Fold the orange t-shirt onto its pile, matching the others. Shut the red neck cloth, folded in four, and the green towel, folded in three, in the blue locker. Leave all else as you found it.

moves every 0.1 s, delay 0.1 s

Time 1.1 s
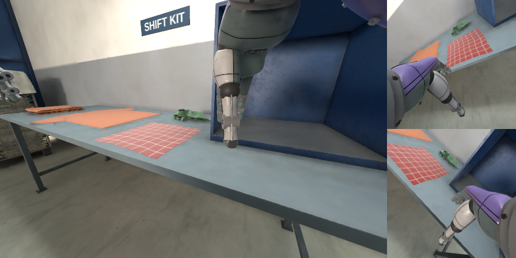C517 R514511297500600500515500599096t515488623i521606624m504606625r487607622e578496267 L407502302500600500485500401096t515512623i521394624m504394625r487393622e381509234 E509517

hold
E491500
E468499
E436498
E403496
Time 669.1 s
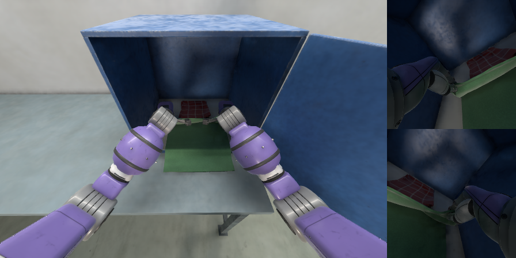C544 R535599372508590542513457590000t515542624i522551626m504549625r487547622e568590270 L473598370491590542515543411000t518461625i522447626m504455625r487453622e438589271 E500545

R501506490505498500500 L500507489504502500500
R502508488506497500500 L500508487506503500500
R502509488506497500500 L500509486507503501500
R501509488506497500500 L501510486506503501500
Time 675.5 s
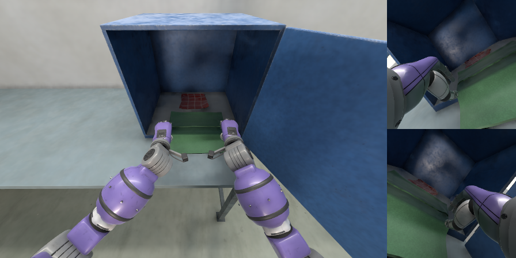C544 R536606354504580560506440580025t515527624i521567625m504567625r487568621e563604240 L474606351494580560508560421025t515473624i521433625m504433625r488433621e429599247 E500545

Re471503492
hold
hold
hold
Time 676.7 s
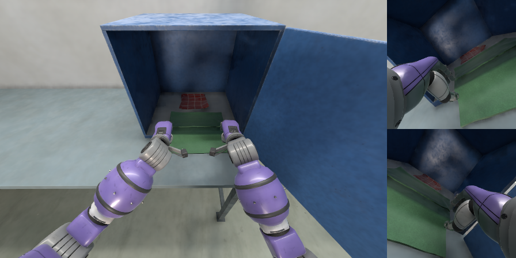C544 R536606350502589546505454588034t515522624i521571625m504572625r487572621e561604242 L475606348496588546507547412034t515478624i521428625m504429625r488428621e428598251 E500545

R500500495489499501500e514493515 L502499497490501498500
R501499495489499501500e506495514 L502500497490501499500
R501500496490498501500 L501501497489501499500
R500501497490498501500 L501502497489501499500
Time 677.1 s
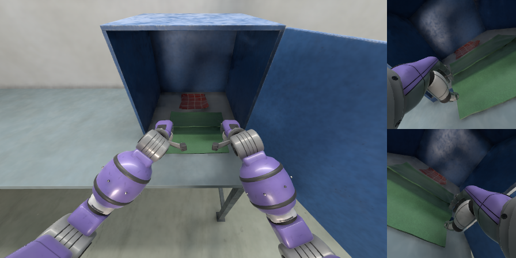C544 R536606347500595532503468595034t515522624i521571625m504572625r487572621e567601248 L476606346499595532506532406034t515478624i521428625m504428625r488428621e429596255 E500545

R500505497489499501500 L502504497489501499500
R500508497489499501500 L502507497489502499500
R500510497489499501500 L501509498490502499500
R500511497489499501500 L501512498490501499500
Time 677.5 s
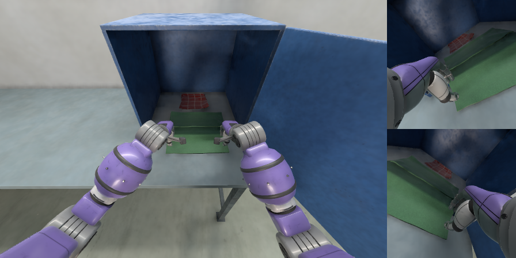C544 R536609345498599516502484599034t515522624i521571625m504572625r487572621e566600253 L476609344501599516505516401034t515478624i521428625m504428625r488428621e430594259 E500545

R500512498490499501500 L501513498490501499500
R500511499492499501500 L501511498491501499500
R500508500494499501500 L501508499494501499500
R500504500
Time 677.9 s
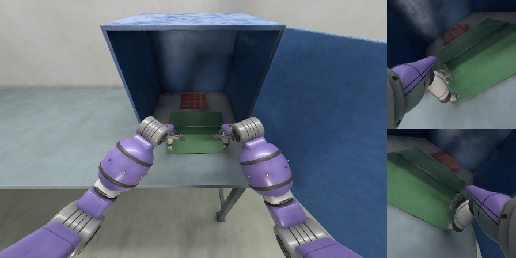C544 R536614344496600503500497600034t515522624i521571625m504572625r487572621e566599256 L477614343503600503503503400034t515478624i521428625m504428625r488428621e432593262 E500545

L500501500499500500500
hold
hold
R500503501 L500503501
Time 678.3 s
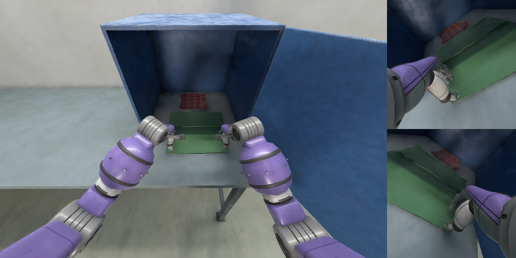C544 R536615344496600501500499600034t515522624i521571625m504572625r487572621e566598257 L477615343503600501503501400034t515478624i521428625m504428625r488428621e432593262 E500545

R500505502500500499500 L500505501
R500507502 L500507501
R500508503 L499509502
R500508502 L499508502
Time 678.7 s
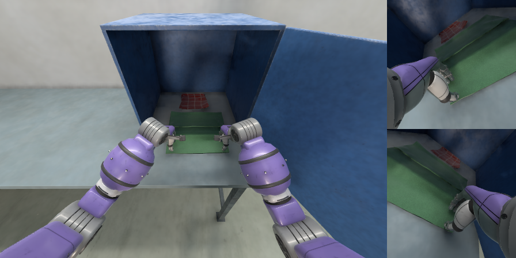C544 R536617344497600501500499600034t515522624i521571625m504572625r487572621e565598256 L477617343503600501503501400034t515478624i521428625m504428625r488428621e432593262 E500545

R500506501 L500505502
L500503501
hold
hold
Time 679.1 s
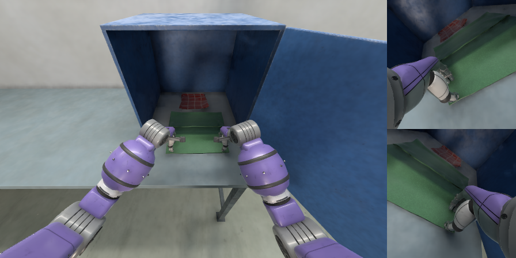C544 R536619345497600501500499600034t515522624i521571625m504572625r487572621e565599256 L477619344503600501503501400034t515478624i521428625m504428625r488428621e432594261 E500545

hold
R500501500 L500501500
R500503500 L500502500
R500504500 L501503500
R499504500 L501503500
R499504500 L500504500
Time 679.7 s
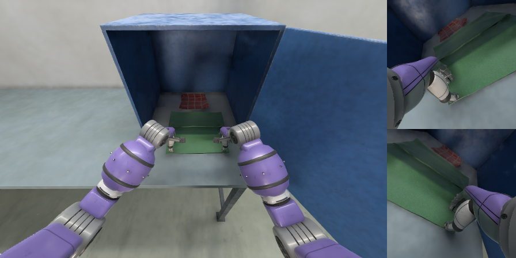C544 R536620345497600501500499600034t515522624i521571625m504572625r487572621e565599256 L477620344503600501503501400034t515478624i521428625m504428625r488428621e432594261 E500545

R500504500 L500504500
R500505500 L500504500
Ri500501501m500500501 L500504500
hold
